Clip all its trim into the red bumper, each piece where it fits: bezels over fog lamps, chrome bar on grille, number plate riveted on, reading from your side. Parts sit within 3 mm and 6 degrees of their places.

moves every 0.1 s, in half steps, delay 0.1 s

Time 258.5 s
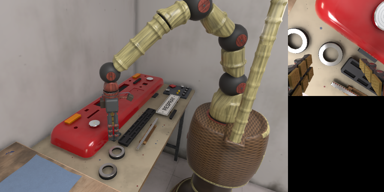C527 R472637423500600500472500596091e553503446

R516566492499464498500
R508566497500462500500
R504554499498466501500
R504542499498476501500
R503526501498488501500
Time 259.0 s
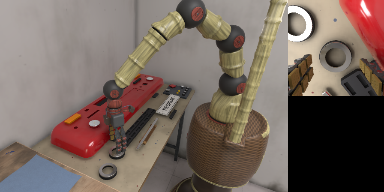C527 R474652422501600500445501584091e547509443

hold
hold
R502496503
hold
hold
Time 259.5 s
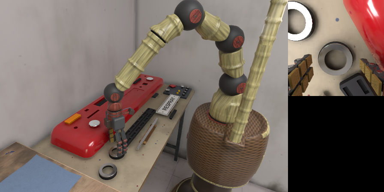C527 R474655422500600499443501582091e546511443

R503506501
R503514501
R503522501
R502522499501498502500
R504520499
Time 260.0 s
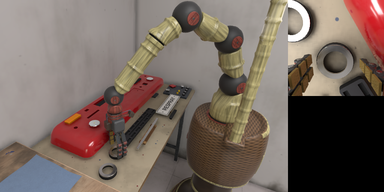C527 R474660422500600500442500582091e543514442

R504512499
R504504502
R501498502
hold
hold
R503496501500500500460
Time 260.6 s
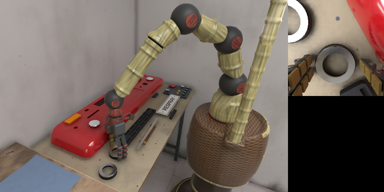C527 R474662422500600500442500582091e543515442

R503496501500500500460
R503496501500500500460
hold
R503496501500500500460
R503496501500500500460
R501496502500500500460
R501496502500500500490
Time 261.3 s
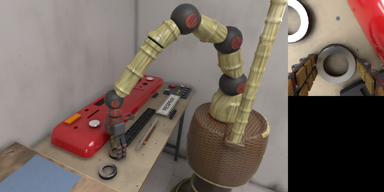C527 R474662422500600500442500582076e542515442

R503496501498500501490
R503496501498500501490
R504494502
R504478502
R502454503
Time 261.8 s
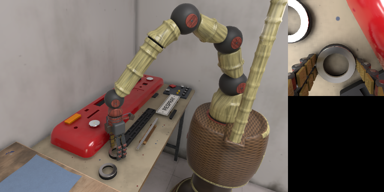C527 R474662422500600499442501582076e543515442

R503426512
R509408523
R512400535502496499500
R514404549502494499500
R518430572502492499500
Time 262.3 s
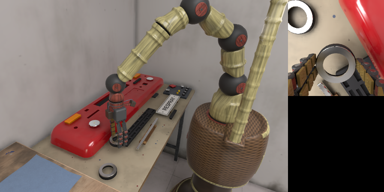C527 R476641428499600500440500580076e555502448

R523462594502490499500
R526484606502490499500
R528490609500492500500
R530494608500492500500
R530494608502492499500
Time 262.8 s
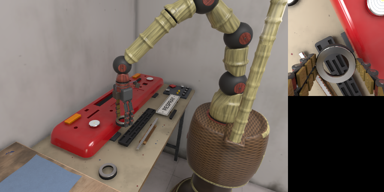C527 R481633450500600499435500576076e561497458

R530494608502490499500
R528494609503490501500
R528494609503492501500
R528494609503492501500
R528494609502490499500
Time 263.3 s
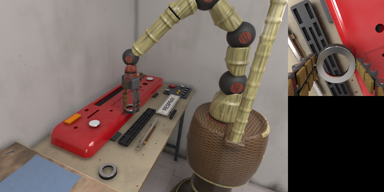C527 R488632479500600499429500570076e567494469

R528494609502490499500
R527494610503492501500
R527494610503492501500
R528494609503492501500
R528494609502490499500
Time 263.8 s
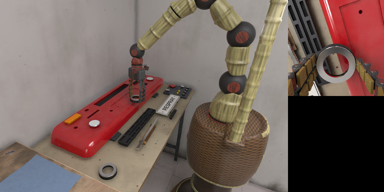C527 R495632507500600499423500564076e569494480

R528494609502490499500
R527494610503492501500
R528494609503492501500
R528494609503492501500
R527494610502490499500
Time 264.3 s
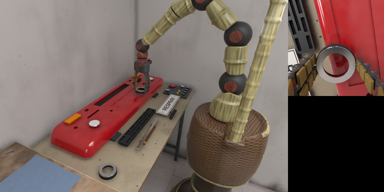C527 R502630539500600499418500557076e571496494

R527494610502490499500
R528496609502492499500
R528496609503492501500
R527494607503490501500
R527492607503490501500
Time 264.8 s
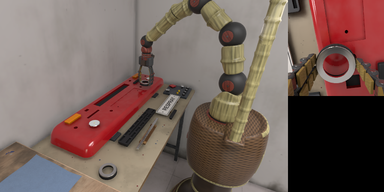C527 R508630565500600499414500550076e570500505

R527494607503492501500
R526494606503492501500
R525498597502494499500
R521502585502496499500
R515512558503498501500
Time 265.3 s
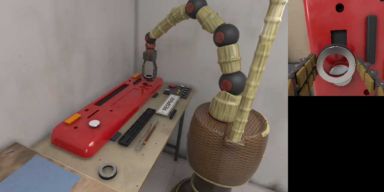C527 R516629596500600499410500543076e570510523

R510518532
R503512512
hold
hold
hold
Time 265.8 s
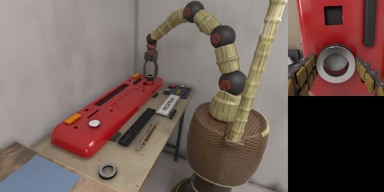C527 R517633603500600500410500543076e570512526

hold
hold
R499496496
hold
hold
hold
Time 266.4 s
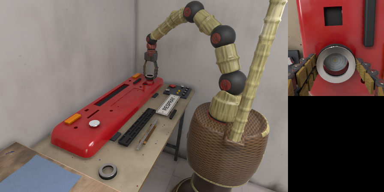C527 R517633602500600500410500543076e570512526

hold
R502500496
R502504496
R502506496
R501506497
R501508497
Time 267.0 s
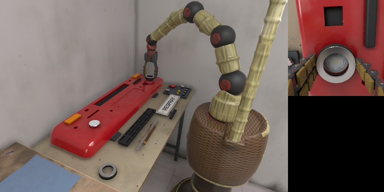C527 R517635602500600500410500543076e570513527

R501508497
R501508497
R501508497
R501508497
R501508497
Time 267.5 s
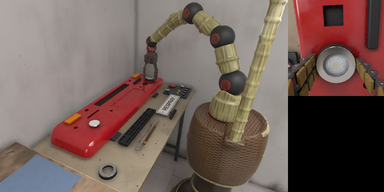C527 R517638602500600500410500543076e569515528

R501508497
R502512499
R502516499
R502522499
R501526497
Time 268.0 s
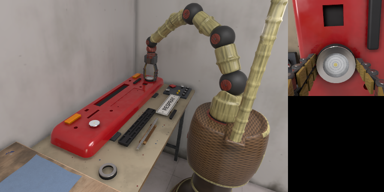C527 R517638602500600500410500543076e569515528

R501532497
R501536497500500500500
R501538497
R500498500500500500500
hold
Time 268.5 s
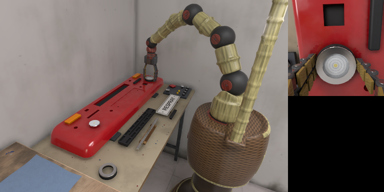C527 R517639602500600500409500542075e568516529

hold
hold
hold
hold
R501494497501502502500
R501490497
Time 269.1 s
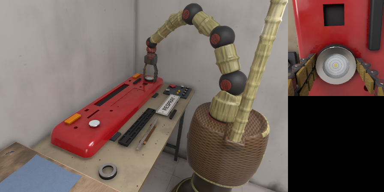C527 R517639602500600500409500542075e569515528

hold
hold
hold
hold
R501494497500500500512
hold
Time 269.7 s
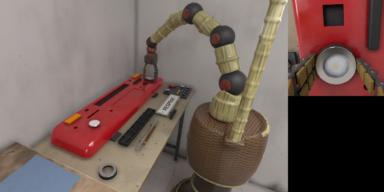C527 R517638602499600501409499542075e569515528

hold
hold
hold
hold
hold
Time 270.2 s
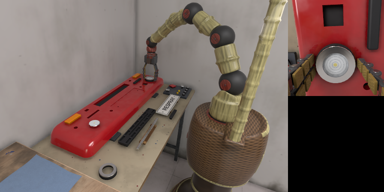C527 R517638602500600501409499542087e569514528

R501488497
R501476497
R501466497
R502464496499500498500
R502476496
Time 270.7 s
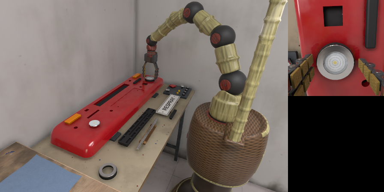C527 R517634602499600501409499542087e570513527

R501490497
hold
hold
R501496497500500500462
hold
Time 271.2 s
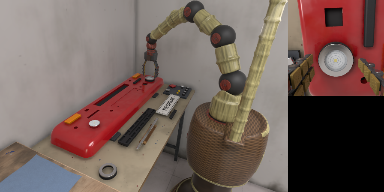C527 R517632602500600500409500542087e570512526

hold
hold
hold
hold
hold
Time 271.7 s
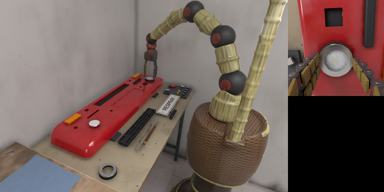C527 R517632602500600500409500542061e570512526

hold
hold
R502500496
R501506497
R501508497
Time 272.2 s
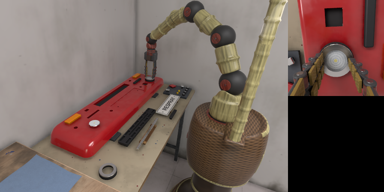C527 R517632602500600500409500542049e570512526

R502508499
R502506499
R502510496
R502514496
R502520496
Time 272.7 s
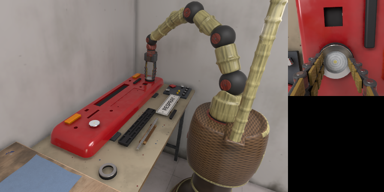C527 R517634602500600500409500542049e569513527

R502524496500500500500
R502528496
R502534496
R502538496
R502544496
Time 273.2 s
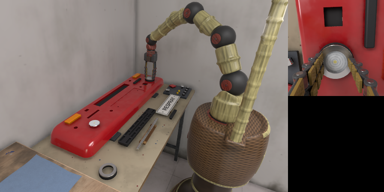C527 R517634602500600500409500542050e569514528

R504548495
R501500502500500500500
hold
hold
hold
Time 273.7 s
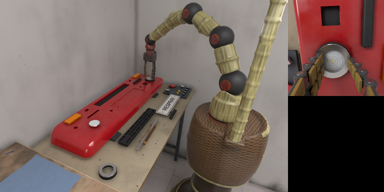C527 R516634603501600500409501542049e568515528

hold
hold
R502488496
R502478496
hold
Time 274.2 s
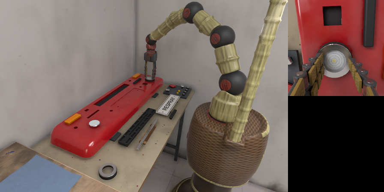C527 R517632603501600500409500542049e570513527

R502488496
hold
hold
R501504497
R502510496
